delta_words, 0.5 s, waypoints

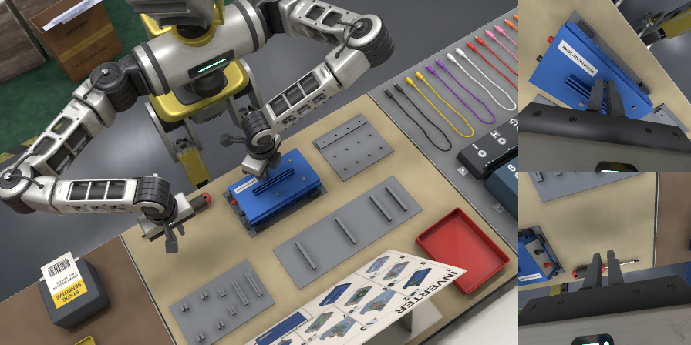R -263 1035 388, 0 100 0, -85 0 -53, 11. L -62 1080 560, 0 100 0, 47 0 88, 8. Base. Camera 1155, -6 89 46, 100 7 0

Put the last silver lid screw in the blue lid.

R right 1 away 1 tipaway 0 L down 3 cw 29 close 8 B500500500
